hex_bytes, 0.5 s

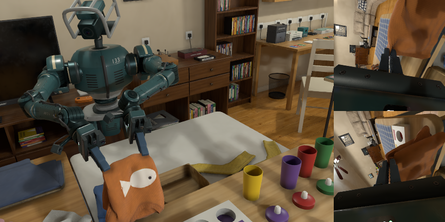R -195 456 625, 57 45 -69, -22 89 40, 6. L -91 453 685, 27 44 -86, -21 89 39, 5. Base. Camera 1496, -2 42 91, 100 6 0

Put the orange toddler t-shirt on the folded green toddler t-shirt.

7ED89F7B38257F980BF5880C8A07BF816800806FFF800800800
